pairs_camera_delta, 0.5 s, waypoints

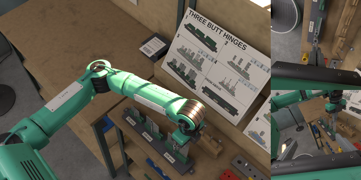R 165 360 848, -38 -47 80, 91 -35 23, 110. L 181 191 1117, 5 56 83, 74 -58 35, 2. Base. Camera 1227, -5 -56 -83

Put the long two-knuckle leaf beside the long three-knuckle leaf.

R: position x=+0 y=+0 z=+0 | L: position x=+0 y=+14 z=+23 rotation rx=+0.2 ry=+0.2 rz=-0.1 grip=-2 | base forward=+0 left=+0 turn_left=+0.0
